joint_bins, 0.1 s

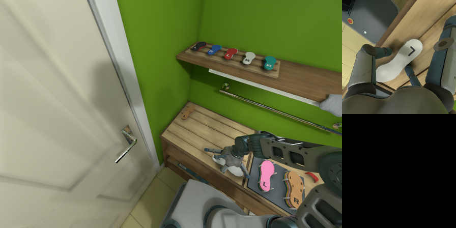R joints 58 -101 18 133 0 29 47, 357 55 786, 0 1 -100, 100 -6 0, 56, tips 0 -38 157, 124 0 139, 0 37 157, -124 0 138. Torso joints 530. Base. Camera 4 205 1497, 53 35 -77, 55 -83 0

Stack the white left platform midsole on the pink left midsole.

127 128 128 127 129 129 127 88 128 129 128 128 128 128 128 127 128 128 128 128 128 128 128 128
